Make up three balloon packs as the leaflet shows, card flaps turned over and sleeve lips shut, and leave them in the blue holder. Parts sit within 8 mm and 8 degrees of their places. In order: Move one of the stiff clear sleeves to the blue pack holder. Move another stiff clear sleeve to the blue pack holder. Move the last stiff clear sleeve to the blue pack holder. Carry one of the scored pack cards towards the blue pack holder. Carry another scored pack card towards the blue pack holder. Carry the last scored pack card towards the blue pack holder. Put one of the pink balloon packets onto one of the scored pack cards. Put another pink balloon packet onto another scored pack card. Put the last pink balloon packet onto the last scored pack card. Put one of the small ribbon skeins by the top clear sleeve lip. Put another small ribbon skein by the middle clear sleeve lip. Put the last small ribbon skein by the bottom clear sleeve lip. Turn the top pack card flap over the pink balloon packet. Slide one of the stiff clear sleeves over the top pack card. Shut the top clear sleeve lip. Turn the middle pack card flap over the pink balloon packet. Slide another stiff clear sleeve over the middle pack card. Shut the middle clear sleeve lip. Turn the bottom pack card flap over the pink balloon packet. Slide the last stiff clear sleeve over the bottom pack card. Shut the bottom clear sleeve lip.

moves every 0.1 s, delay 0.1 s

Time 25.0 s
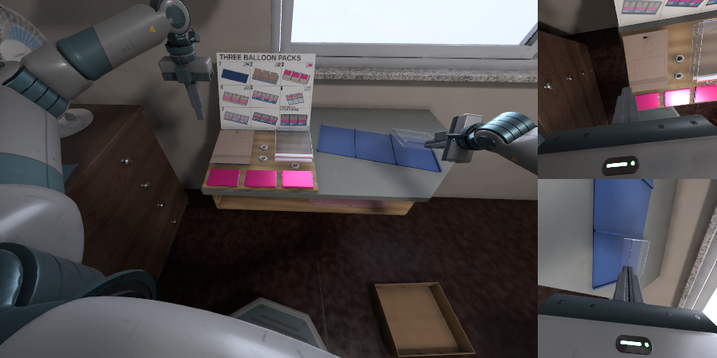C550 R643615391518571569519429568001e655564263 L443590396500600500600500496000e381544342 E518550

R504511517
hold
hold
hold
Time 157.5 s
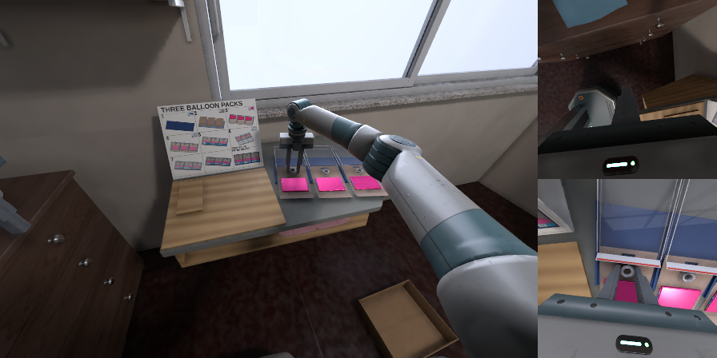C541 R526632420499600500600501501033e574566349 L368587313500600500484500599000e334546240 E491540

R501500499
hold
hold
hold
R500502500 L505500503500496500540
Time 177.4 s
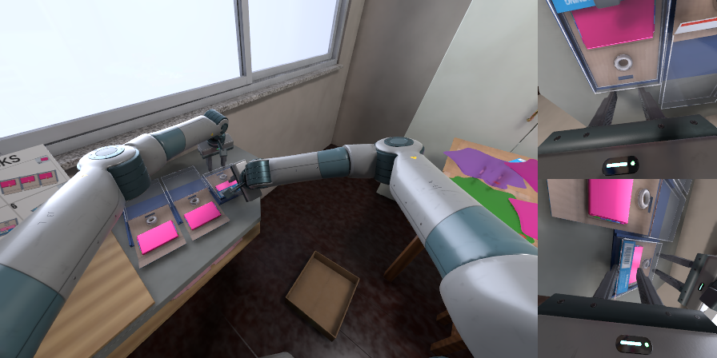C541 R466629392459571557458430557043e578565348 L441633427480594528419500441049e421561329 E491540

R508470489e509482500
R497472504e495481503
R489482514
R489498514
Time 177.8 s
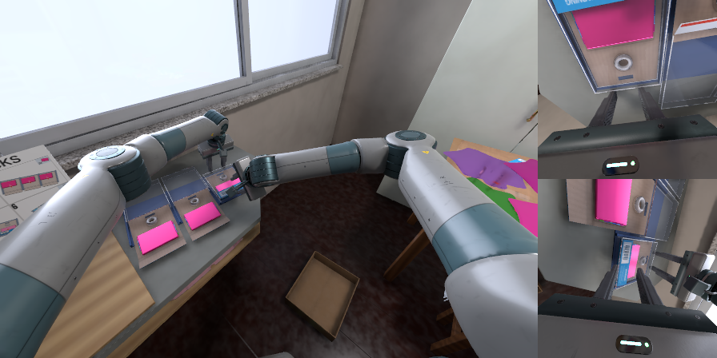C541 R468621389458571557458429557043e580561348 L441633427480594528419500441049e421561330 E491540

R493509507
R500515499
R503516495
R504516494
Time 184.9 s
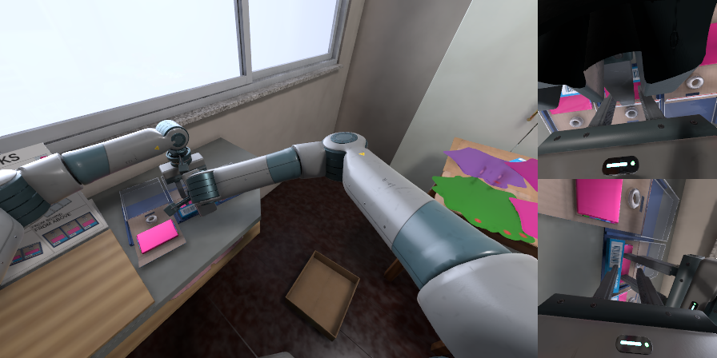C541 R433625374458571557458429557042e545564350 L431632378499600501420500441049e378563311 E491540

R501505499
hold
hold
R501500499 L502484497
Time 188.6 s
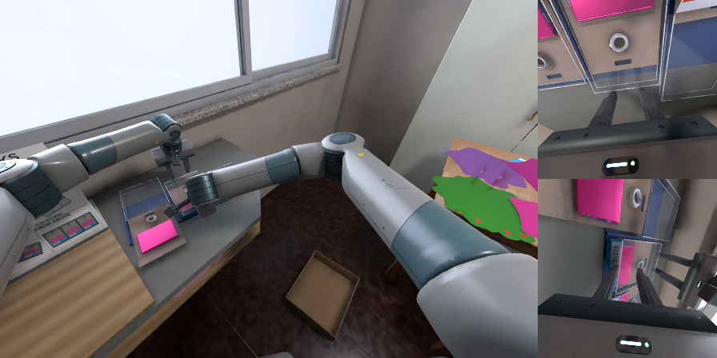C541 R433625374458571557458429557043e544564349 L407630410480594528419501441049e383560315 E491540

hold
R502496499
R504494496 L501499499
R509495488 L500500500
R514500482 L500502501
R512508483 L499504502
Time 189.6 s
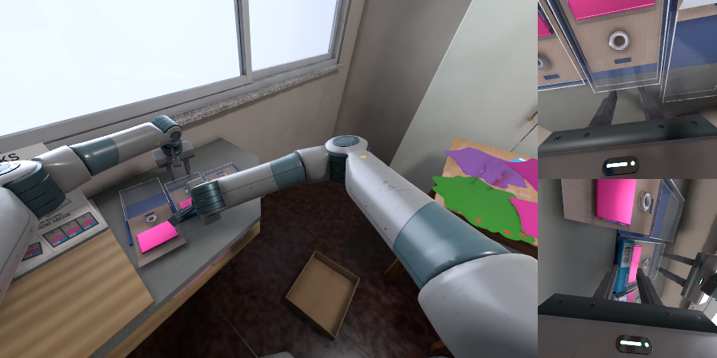C541 R437628369458571557458429557043e546566349 L407632410480594528419500441049e383561315 E491540

R496499506 L510498487
L510498487
L509498488
L506498491
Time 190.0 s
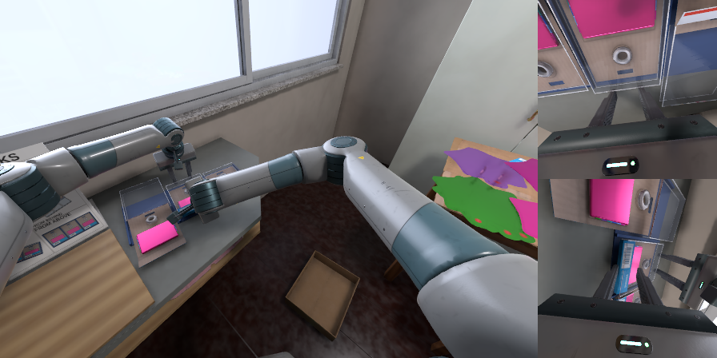C541 R435628371458571557458429557043e546566349 L410632407480594528419501441049e382561314 E491540

R502498498
R508495490
R514490482
R514479482
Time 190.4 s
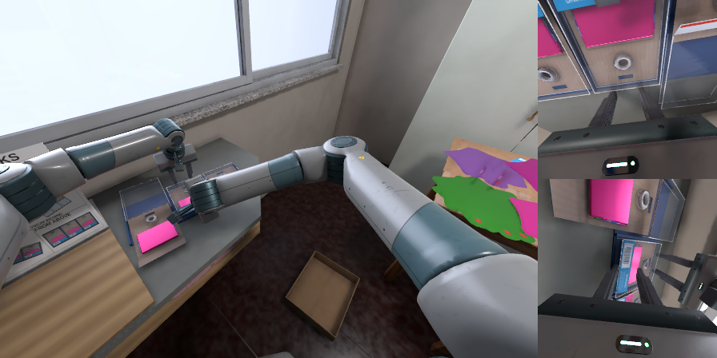C541 R436628370458571557458429557043e547566349 L411632405480594528419501441049e381561313 E491540

R508470489
R497471504
R490481514
R490498514
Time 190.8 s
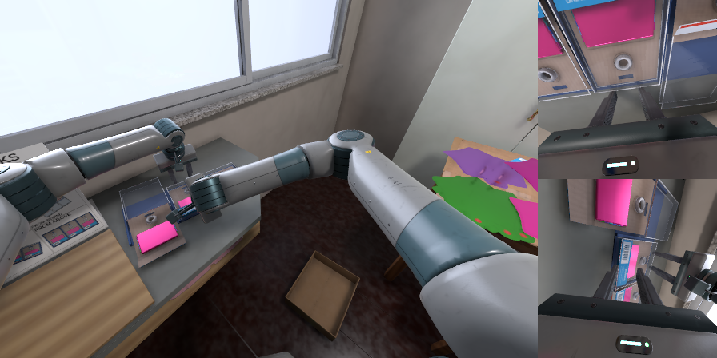C541 R439620367458570557458429557043e548562350 L411632405480594528419501441049e381561313 E491540

R495510508
R501515499e499509499
R504515495
R504516494
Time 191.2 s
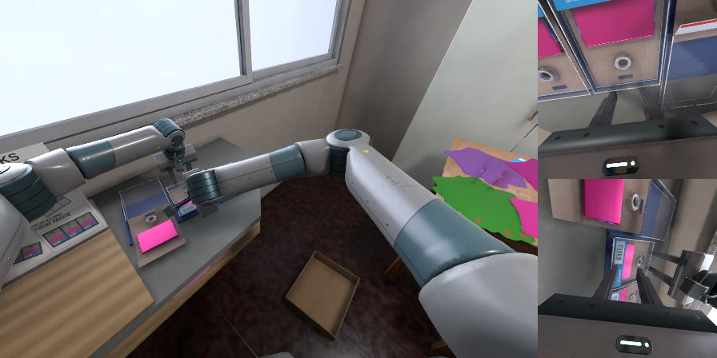C541 R436621370458571557458429557043e546562350 L411632405480594528419501441049e381561313 E491540

R503517495
R501513499
R499508502
R498504503
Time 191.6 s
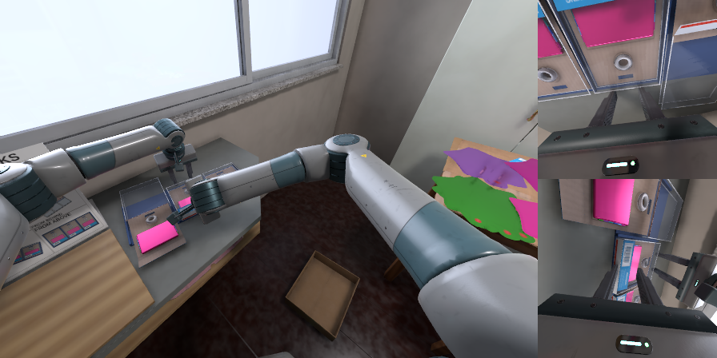C541 R437627369458571557458429557043e547565350 L411632405480594528419501441049e381561313 E491540

hold
hold
hold
R506493493 L500488501
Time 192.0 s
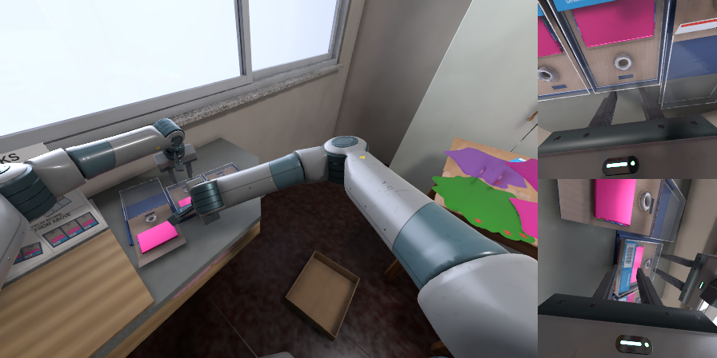C541 R436628370458571557458430557043e546566349 L411632405480594528419501441049e381561313 E491540

R511487484 L498477501
R516481470499500500500 L495466492498500499500
R515479458498500499500 L492465477495500497500
R504485449495500496500 L490473459493500495500
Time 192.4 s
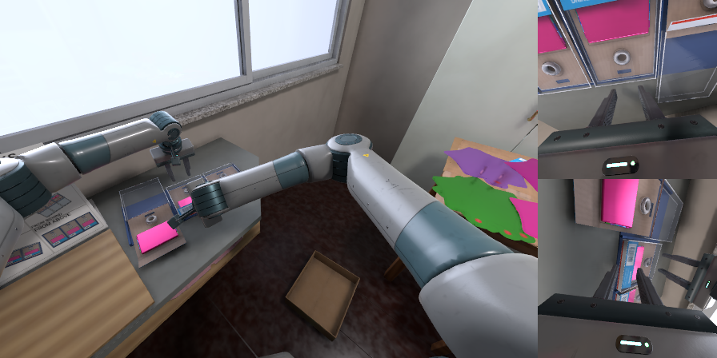C541 R440624364458571556458430557043e548565350 L410625404481594527419500441049e380558313 E491540

R491493443493500494500e465491496 L489486445491500493500
R480501440491500492500e452493493 L489496436490500493500
R476504439490500492500 L489499432489500492500
R475505439489500492500 L490500431489500492500
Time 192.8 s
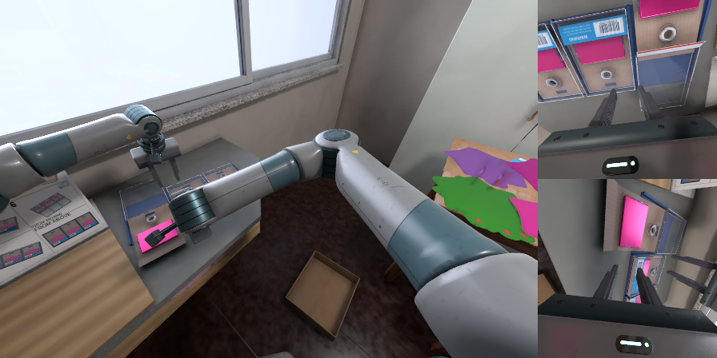C541 R437622345463578551454437563043e540561349 L406620387488598518419501441049e370555305 E491540

R475505441489500493500 L491500431488500492500
R475511450489500492500 L491500434489500493500
R474518463490500492500 L492501440489500493500e475502469
R478521482492500494500 L494507454492500495500e481502475
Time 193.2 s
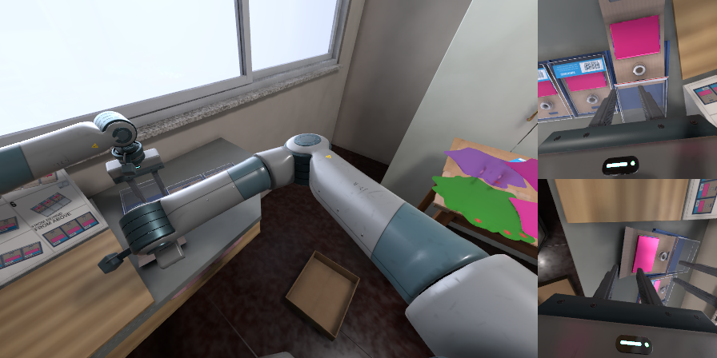C541 R427626326472588539448452570043e519563343 L402620363497600505419501441049e355556290 E491540

R484521498494500496500 L497512470494500497500
R488513510 L500511485
R489506515 L501506494
R490498514503500503500
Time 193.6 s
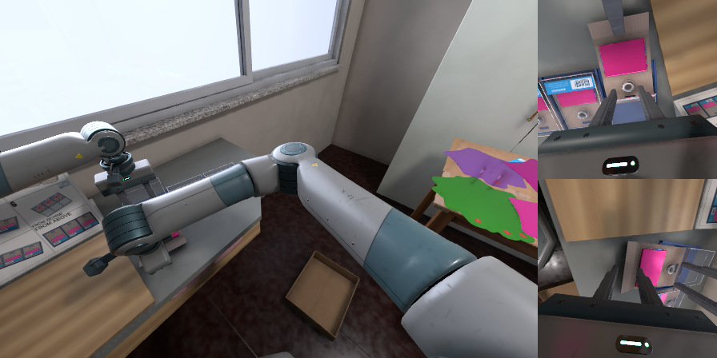C541 R422632327475591535446458573043e515566341 L401623356500600500419500441049e353557286 E491540

R491493512507500506500
R492491511511500508500
R492491512512500509500
R491493514511500508500
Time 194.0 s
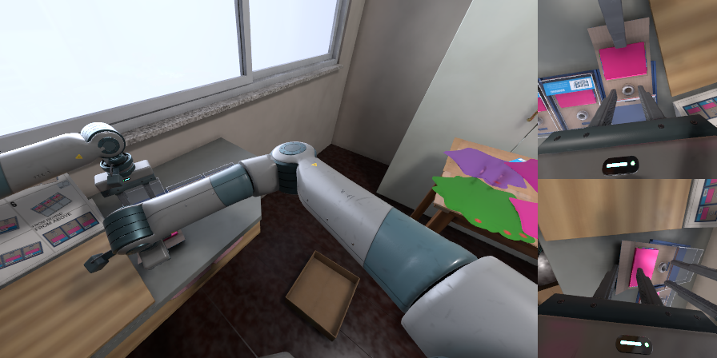C541 R418630332469585543450447568043e515565341 L401624355500600500419500441049e353557286 E491540

R489495515510500508500
R488497516510500507500
R488497516509500507500
R489497515509500506500
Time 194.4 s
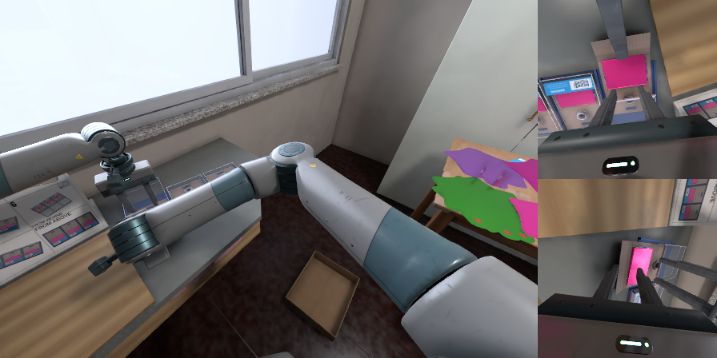C541 R415629336463577551454437563043e515566341 L401624355500600500419500441049e353557286 E491540

R491497513507499506500
R495498508505499504500
hold
hold
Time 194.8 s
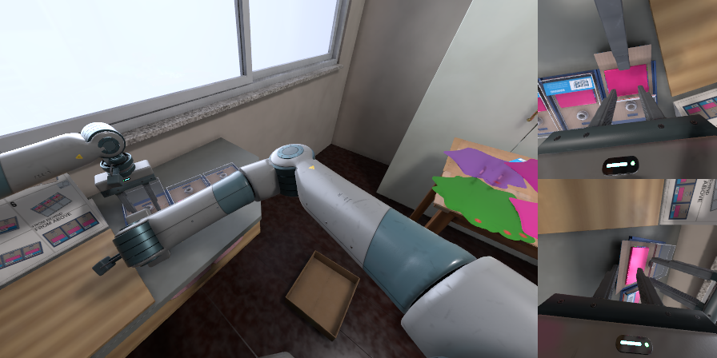C541 R412628340458571557458430557043e515567341 L401624355500600500419500441049e353557286 E491540

hold
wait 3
L500507499500499500500
L499515500
L498520500
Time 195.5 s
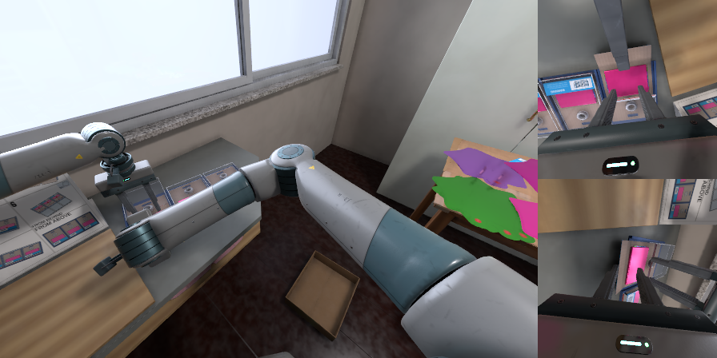C541 R412628341458571557458429557043e515567341 L401624355500600500419500441049e353557286 E491540

L498519500500499500500
L499515499
R500498500 L500511499
R499494501 L501507499
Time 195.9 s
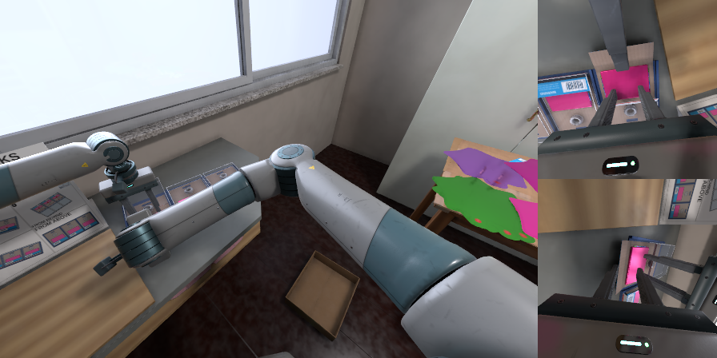C541 R412628341458571557458429557043e515567341 L400631356500600500420500440049e353561285 E491540

R497489504 L502503498
R493485509
R489483515 L503503497
R486484519
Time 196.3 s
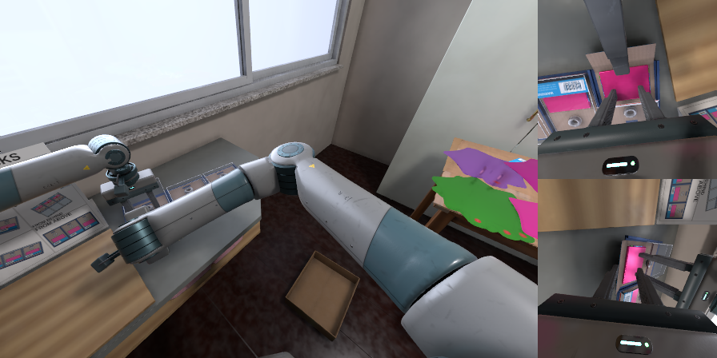C541 R410625343458571557458429557043e514564341 L400632356500600500420500440049e353561286 E491540

R485488521 L503503496
R487495519 L503503496
R489500516
R492506512
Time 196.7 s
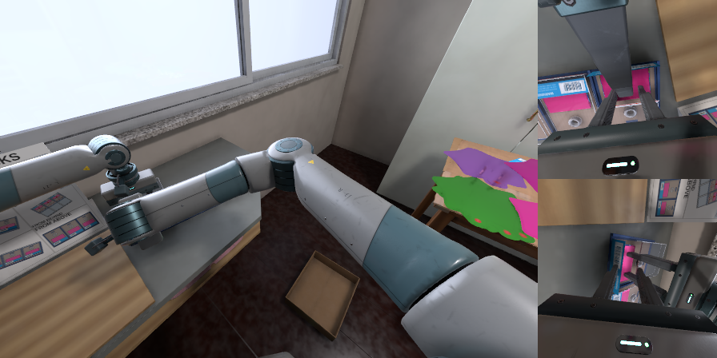C541 R405622349458571556457430557043e512562340 L400632355499600501420500440049e352561285 E491540

R494509508
R497510504
R499509502
hold
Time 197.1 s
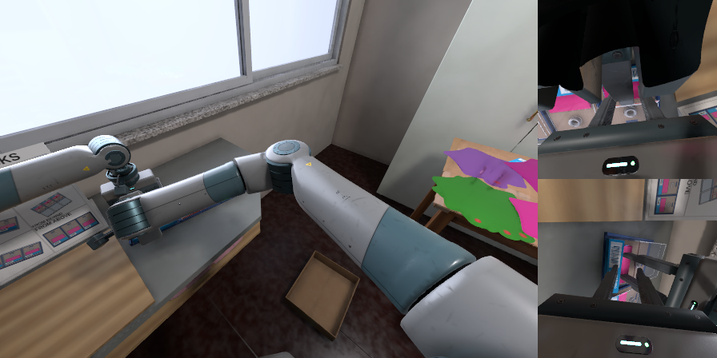C541 R403624352458571556458430557043e511564340 L400632356499600501420500440049e352561285 E491540

hold
hold
R501501499
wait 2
R501500499 L503486497
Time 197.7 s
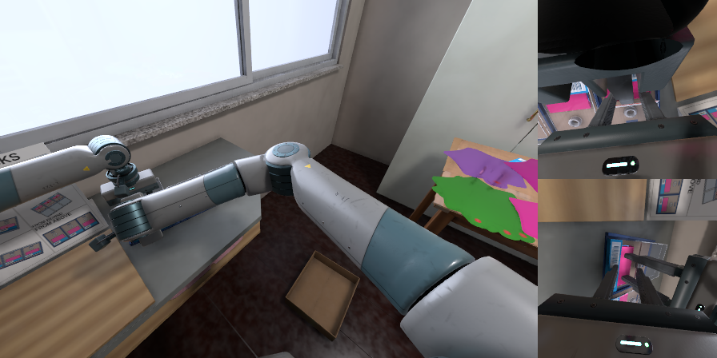C541 R403626352458571557458429557043e511565340 L400632356499600501420500440049e352561285 E491540

R501498499500501500500 L501470499500500500500
L491462513505500503500
R502498499 L480468528510500507500
L470482542515500511500
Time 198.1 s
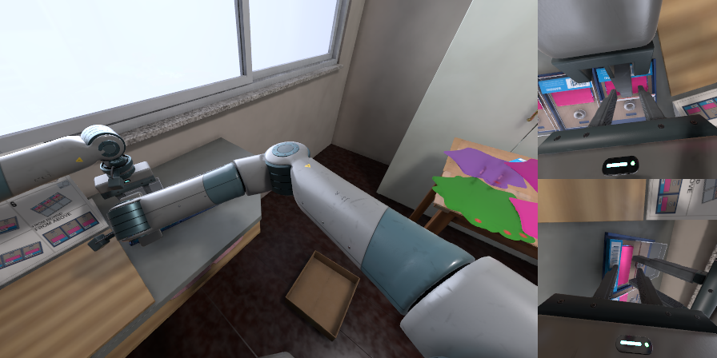C541 R403625352458571557458429557043e511565339 L399624357498600503420500440049e352558285 E491540

L466494549518500513500
L463500552519500515500e503501504
L463501553520500515500e503502504
L462501553520501515500
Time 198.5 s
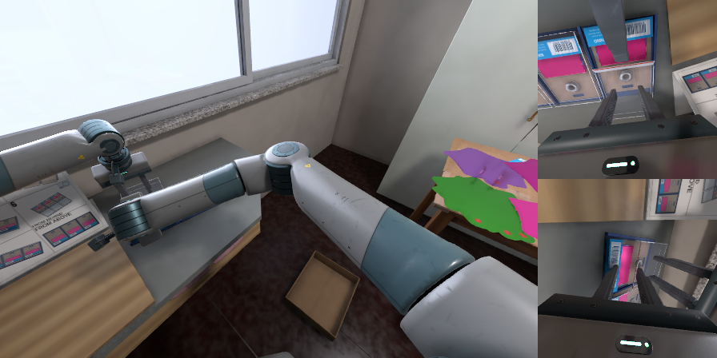C541 R404625352458571557458429557043e511565339 L386622375482595525420500440049e353556287 E491540

L462500553521501515500
L462500553521501515500
L464502551520501515500
L470511542517501512500
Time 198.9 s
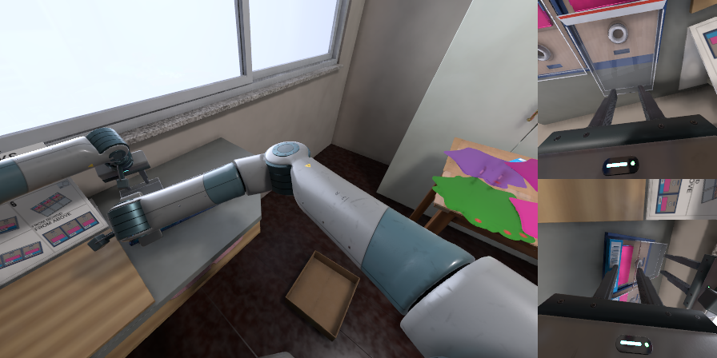C541 R404625352458571557458429557043e511564340 L375622391469585543420501441049e354558288 E491540

L478520531512500509500
L488522517
L497517505501500501500
L504509497498501498500
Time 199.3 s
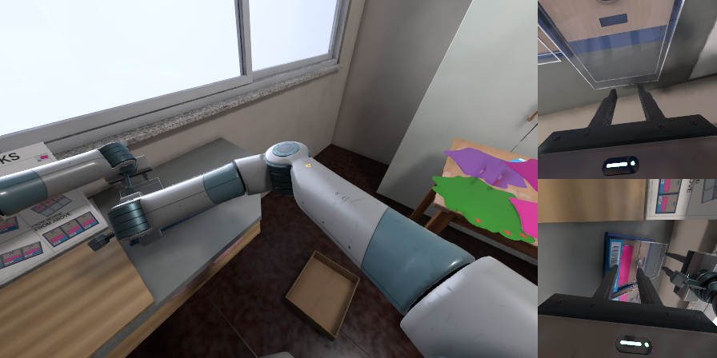C541 R404625352458571557458429557043e512564339 L367628401461576553419500441049e356564290 E491540

L506504492495500496500e501495502
L507501490494500495500e502495504
L508501489492500495500e503494505
L509502488491500494500
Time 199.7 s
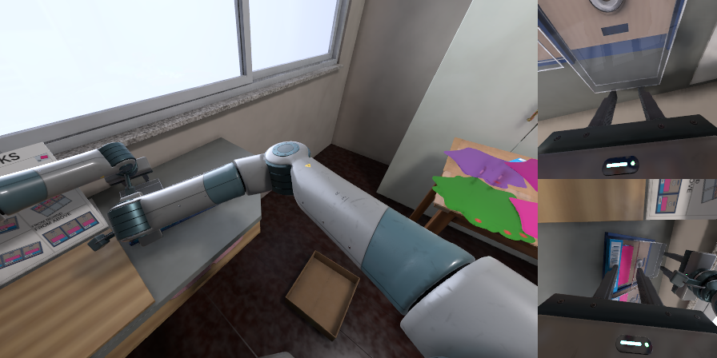C541 R404625352458571557458429557043e511564340 L369630399466581548419500441049e357563290 E491540

L510501488491500494500
L510501488491500493500
L510501487491500493500
L510501487491500493500
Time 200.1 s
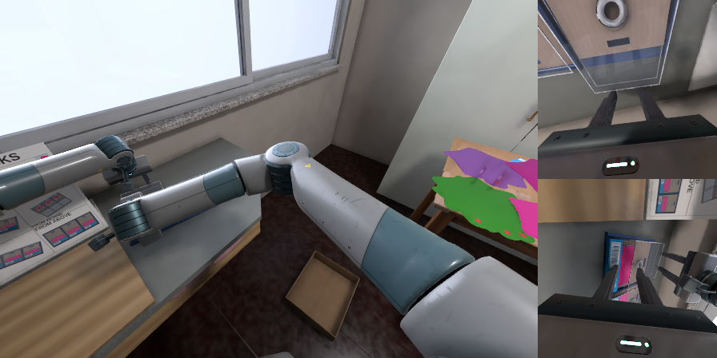C541 R404625352458571557458429557042e511565339 L372631395472588539419501441049e357562291 E491540

L510501487491500494500
L511500487492500495500
L511499487493500495500
L510496486495500496500
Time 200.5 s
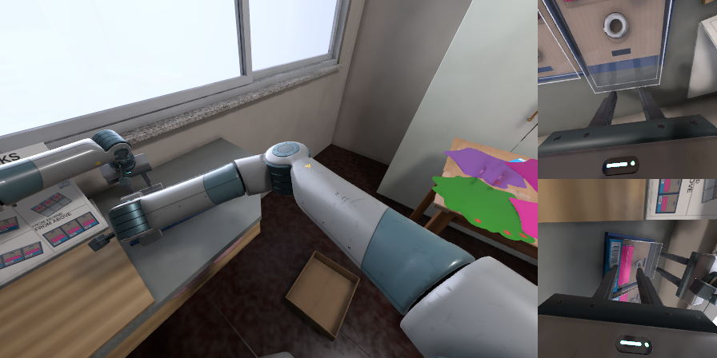C541 R404625352458571557458429557042e511565339 L375631391478593531419500441049e358561292 E491540

L509494487
L506494491498500499500
L504496495
hold
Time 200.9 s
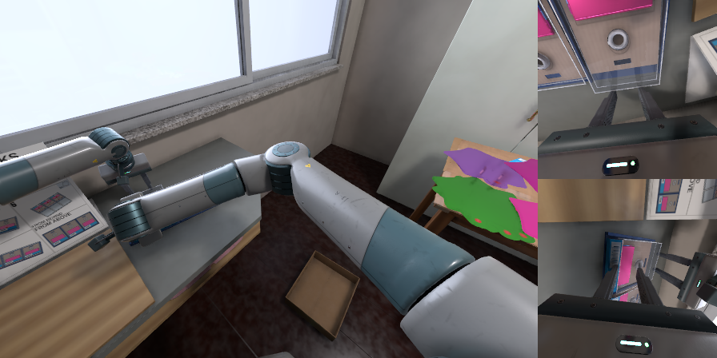C541 R404625352459571557458430557043e511564339 L377630388480594528419500441049e357560291 E491540

hold
hold
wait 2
R502496498
R504494496 L501499499
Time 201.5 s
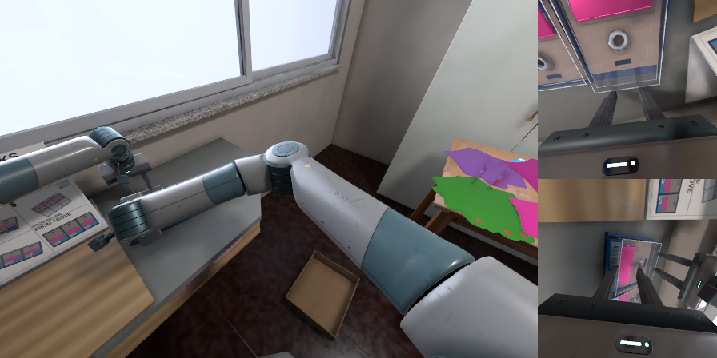C541 R404625352459571557458430557043e511564339 L377630388480594528419500441049e357560291 E491540

R510496489 L500500500
R514501482 L500502501
R513507484 L499503502
R507512491 L500504501
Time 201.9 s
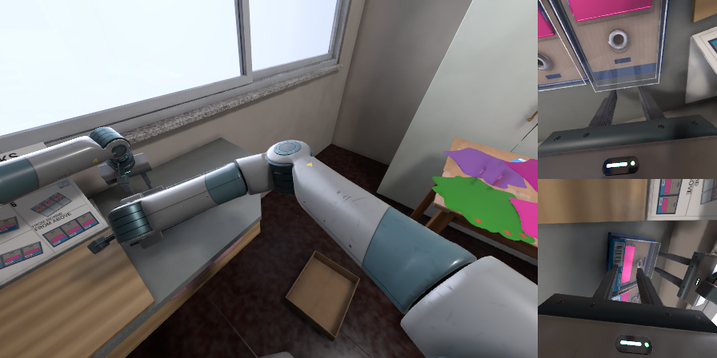C541 R406625348458571557458429557043e513565340 L377630388480594528419500441049e357560291 E491540

R501511501 L502503497
R496506507 L505502493
R494501509 L507500491
R494499508 L508499490
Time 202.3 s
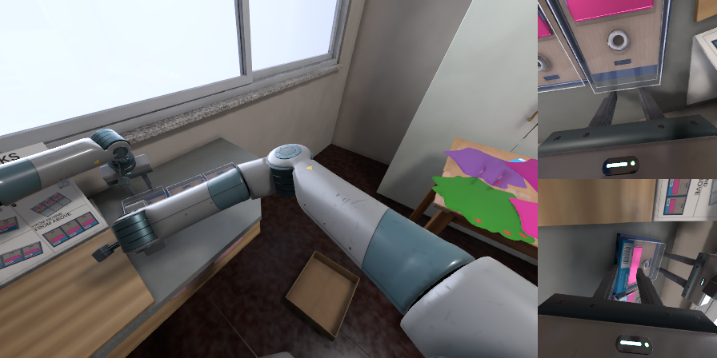C541 R407628348458571557458429557043e513566340 L377632388480594528419500441049e357561291 E491540

R496499506 L508499490
L508498490
hold
R501498498
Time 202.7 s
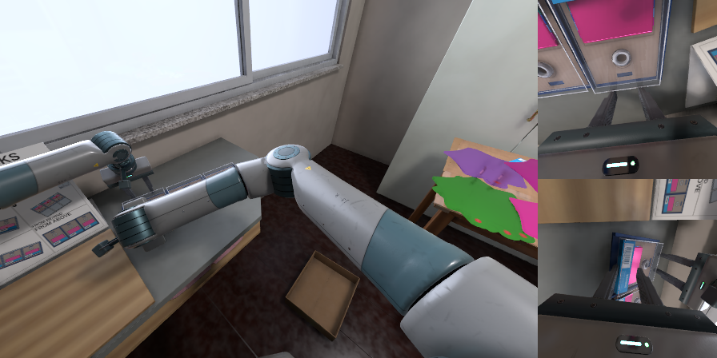C541 R405628350459571557458430557043e512566339 L380632384480594528419500441049e356561289 E491540

R507494490
R513489482 L501499498
R514478482
R509470489
